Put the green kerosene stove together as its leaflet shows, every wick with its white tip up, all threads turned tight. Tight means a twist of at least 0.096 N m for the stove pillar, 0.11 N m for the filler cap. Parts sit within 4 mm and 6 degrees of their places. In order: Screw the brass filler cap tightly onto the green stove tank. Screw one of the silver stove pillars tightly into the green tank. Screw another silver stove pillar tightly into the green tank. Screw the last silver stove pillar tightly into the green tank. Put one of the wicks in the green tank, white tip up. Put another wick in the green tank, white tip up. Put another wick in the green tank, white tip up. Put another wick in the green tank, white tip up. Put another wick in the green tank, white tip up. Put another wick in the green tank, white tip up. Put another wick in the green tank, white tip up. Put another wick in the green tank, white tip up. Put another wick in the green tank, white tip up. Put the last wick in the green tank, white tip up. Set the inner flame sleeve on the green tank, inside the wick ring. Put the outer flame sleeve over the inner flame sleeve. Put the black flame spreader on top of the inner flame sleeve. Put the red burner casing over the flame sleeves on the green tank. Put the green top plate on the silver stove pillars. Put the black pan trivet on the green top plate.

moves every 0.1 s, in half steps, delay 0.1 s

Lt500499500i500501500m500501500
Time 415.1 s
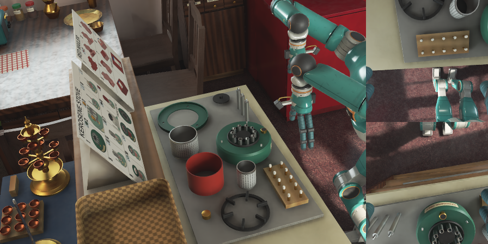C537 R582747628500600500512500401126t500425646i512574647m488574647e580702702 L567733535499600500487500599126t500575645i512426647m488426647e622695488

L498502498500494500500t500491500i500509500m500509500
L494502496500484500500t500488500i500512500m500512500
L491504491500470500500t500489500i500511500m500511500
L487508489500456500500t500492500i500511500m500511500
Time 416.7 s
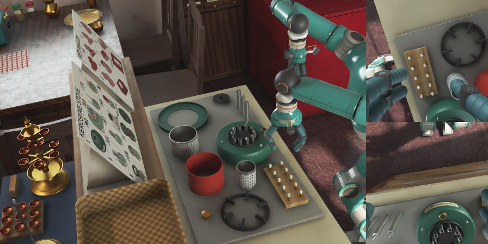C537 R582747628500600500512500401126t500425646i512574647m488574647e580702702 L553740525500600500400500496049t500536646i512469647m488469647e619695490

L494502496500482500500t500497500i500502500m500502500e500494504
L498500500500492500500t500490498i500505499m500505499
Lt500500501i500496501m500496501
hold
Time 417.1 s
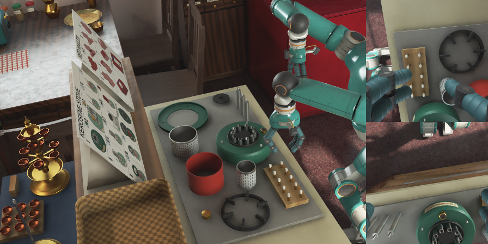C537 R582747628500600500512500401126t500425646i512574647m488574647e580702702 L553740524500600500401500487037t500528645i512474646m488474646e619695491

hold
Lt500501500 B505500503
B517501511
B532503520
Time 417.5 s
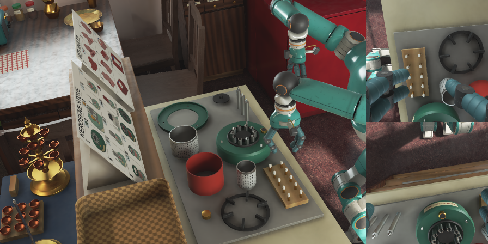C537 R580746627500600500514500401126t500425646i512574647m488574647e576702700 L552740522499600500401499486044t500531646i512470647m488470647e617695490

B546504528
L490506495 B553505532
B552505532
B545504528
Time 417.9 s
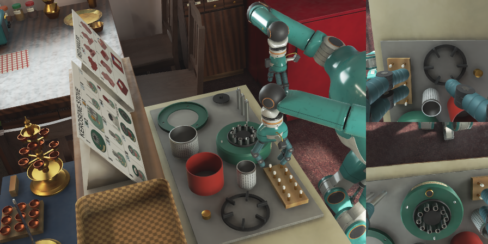C537 R556747613501600500523500403126t500425646i512574647m488574647e547702686 L538741506500600500403500477044t500531646i512470647m488470647e608695480

B532503521
B516501511
hold
hold
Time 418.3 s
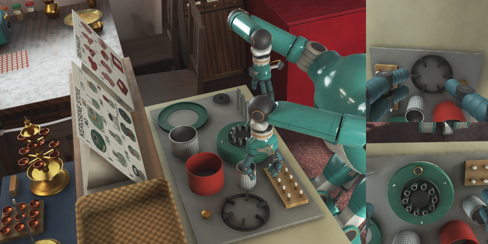C537 R547747606501600500527500404126t500425646i512574647m488574647e535702678 L533741498500600500404500473044t500531646i512470647m488470647e604695476

hold
hold
hold
hold
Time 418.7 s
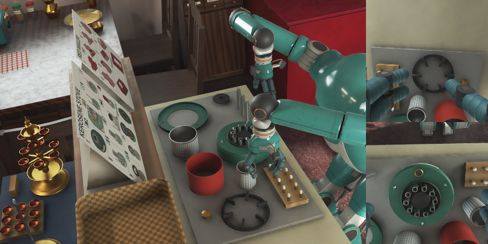C537 R548747607501600500527500404126t500425646i512574647m488574647e535702679 L534740499500600500404500473044t500531646i512470647m488470647e604695476

hold
R491504519 L485518507500496500500
R479510541 L467540514500490500500
R465516568 L446564524500484500500
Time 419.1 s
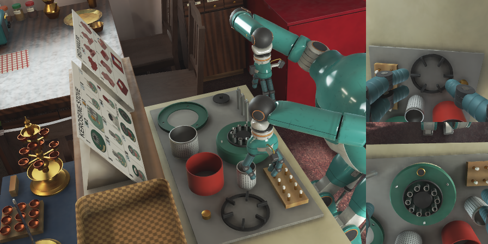C537 R546748611501600500527500404126t500425646i512574647m488574647e537704684 L531745500500600500405500470044t500531646i512470647m488470647e601696477

R455518589 L433582533500482500500
R450520599 L427592535500480500500
R450522599 L427590535500478500500
R450522599e566518577 L425590532500478500500e428532545
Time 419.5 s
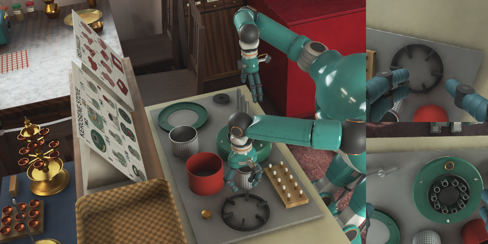C537 R536752631501600500527499404126t500425646i512574647m488574647e547711703 L515763508501600500410501456044t500531646i512470647m488470647e586702484

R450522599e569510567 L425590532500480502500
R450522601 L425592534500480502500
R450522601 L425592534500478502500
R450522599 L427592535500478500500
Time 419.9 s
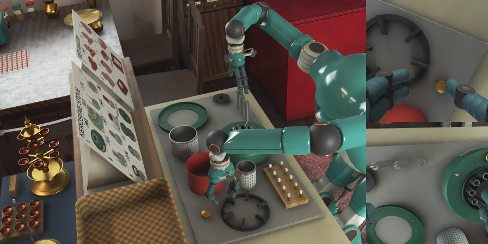C537 R523758656501600499527499404126t500425646i512574647m488574647e562714717 L496786516500600500420500440044t500531646i512470647m488470647e569713496

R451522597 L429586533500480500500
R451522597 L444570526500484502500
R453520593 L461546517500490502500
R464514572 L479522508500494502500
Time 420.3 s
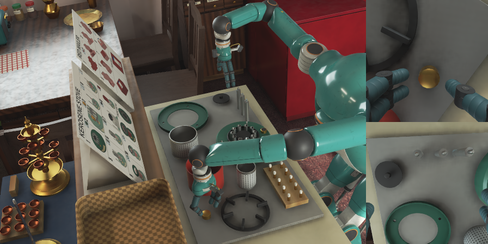C537 R514762675501600499527499404126t500425646i512574647m488574647e571715722 L486799521501600500426501432044t500531646i512470647m488470647e559728511

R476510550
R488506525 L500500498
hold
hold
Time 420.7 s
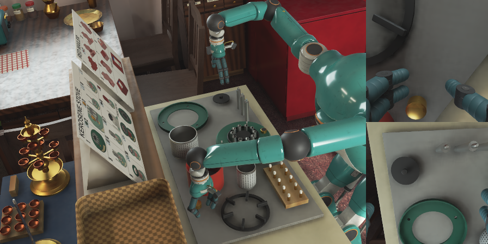C537 R511764682500600500527499404126t500425646i512574647m488574647e572715722 L485800521500600500427500432044t500531646i512470647m488470647e558728511

hold
hold
L500476500
L500446500
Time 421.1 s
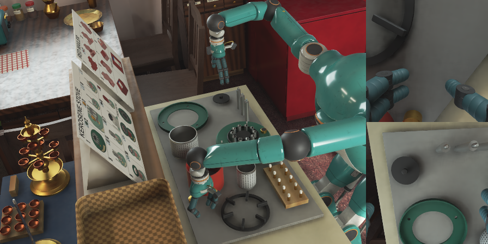C537 R511764682500600500527500404126t500425646i512574647m488574647e572715722 L485796521500600500427500432044t500531646i512470647m488470647e558727511

L500414500
L498398500
L498408500
L500436502
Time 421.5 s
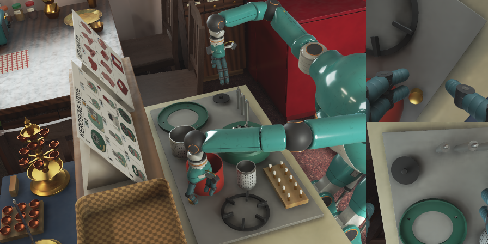C537 R511764682500600500527500404126t500425646i512574647m488574647e572715722 L485778521500600500427500432044t500531646i512470647m488470647e559719513

L500468500
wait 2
L500500500
hold
B500498500
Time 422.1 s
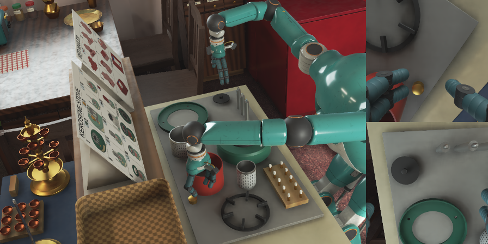C537 R511764682500600500527500404126t500425646i512574647m488574647e572715722 L485774521500600500427500432044t500531646i512470647m488470647e560717514

B500493500
B501485500
B502478500
B502473500
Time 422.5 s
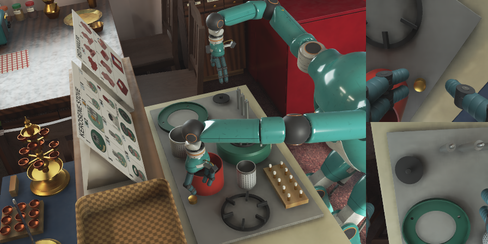C537 R508764688500600500527500404126t500425646i512574647m488574647e570715728 L483774528500600500427500432044t500531646i512470647m488470647e558717519

B502470499
B502469499
B502470500
B502473500
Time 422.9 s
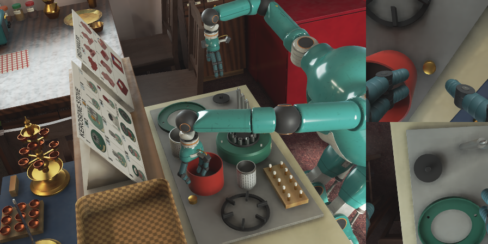C537 R504764702500600500527500404126t500425646i512574647m488574647e566715741 L478774541500600500427500432044t500531646i512470647m488470647e553717532

B502478500
B502486500
B501494500
hold
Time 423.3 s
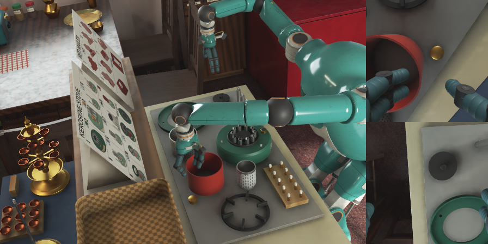C537 R502764707500600500527499404126t500425646i512574647m488574647e564715747 L476774546500600500427500432044t500531646i512470647m488470647e550717539

B500500500
B500498500
B500496500
B500496500
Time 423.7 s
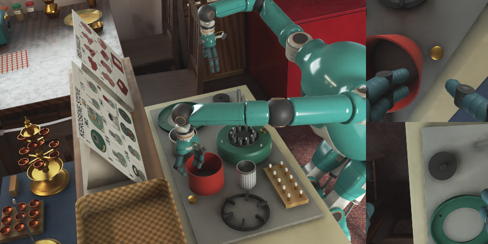C537 R502764707500600500526500404126t500425646i512574647m488574647e563715748 L476774547500600500427500432044t500531646i512470647m488470647e550717539

B500495500
B500494500
B501494500
B501493500
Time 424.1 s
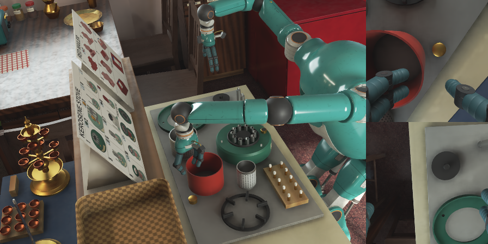C537 R501764709500600500527500404126t500425646i512574647m488574647e563715750 L475774549500600500427500432044t500531646i512470647m488470647e550717542

B501492500
B500492500
R500500502 B500491500
B501491500
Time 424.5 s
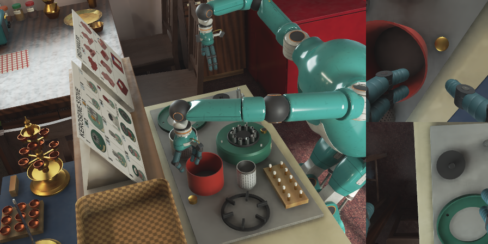C537 R500764713500600500527500404126t500425646i512574647m488574647e562715754 L474774552500600500427500432044t500531646i512470647m488470647e548717545

B501490500
B501490500
B501490500
B501490500
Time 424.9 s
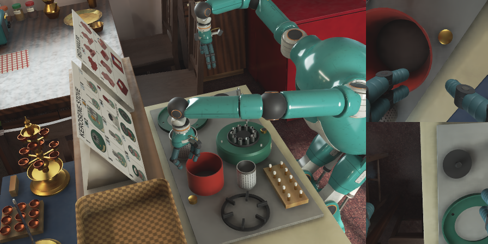C537 R498764717500600500527500404126t500425646i512574647m488574647e560715758 L472774556500600500427500432044t500531646i512470647m488470647e547717549

B501489500
B501489499
B500490499
B500490500
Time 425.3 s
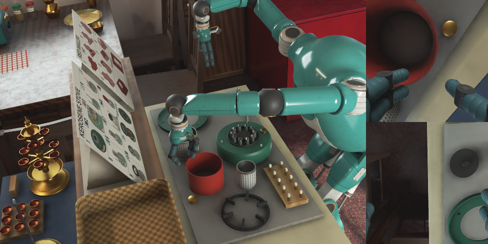C537 R497764722500600500526500404126t500425646i512574647m488574647e559715762 L471774561500600500427500432044t500531646i512470647m488470647e545717554

B501490500
B501490500
B501490500
B501491500
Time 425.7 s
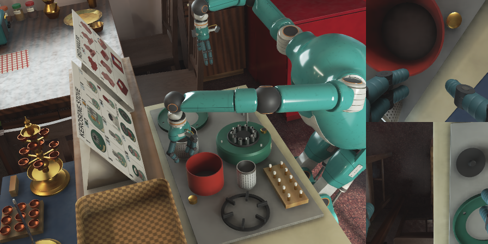C537 R495764726500600500526500404126t500425646i512574647m488574647e557715766 L469774565500600500427500432044t500531646i512470647m488470647e544717558

B501492500
B500492500
B500493500
B501494500
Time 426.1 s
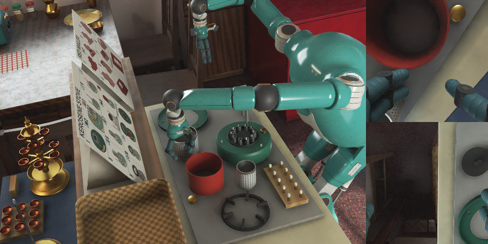C537 R494764730500600500526500404126t500425646i512574647m488574647e556715770 L468774569500600500427500432044t500531646i512470647m488470647e543717561

B501494500
B500495500
B500496500
B500497500
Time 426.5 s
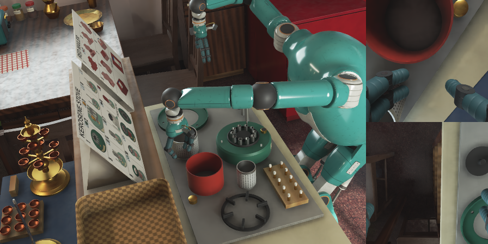C537 R493764731500600500526500404126t500425646i512574647m488574647e555715772 L467774571500600500427500432044t500531646i512470647m488470647e542717563

B500498500
hold
hold
hold
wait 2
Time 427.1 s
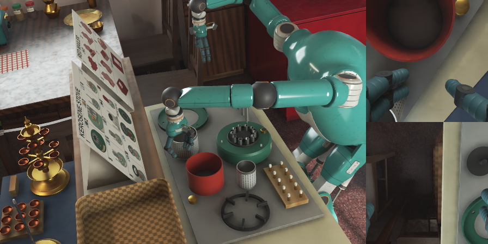C537 R493764732500600500526500404126t500425646i512574647m488574647e555715772 L467774571500600500427500432044t500531646i512470647m488470647e542717564

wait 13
L503496482500516500500
L509490459500536500500
L517482433500558500500
L520480417502576500500
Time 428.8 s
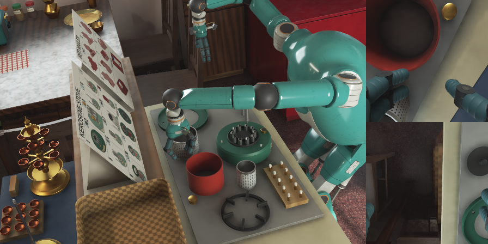C537 R493764732500600500526500404126t500425646i512574647m488574647e555715772 L469772563500600500412500453044t500531646i512470647m488470647e544716559

L521484409502584502500
L521500409500584502500
L520536423500572500500
L515576441500554500500
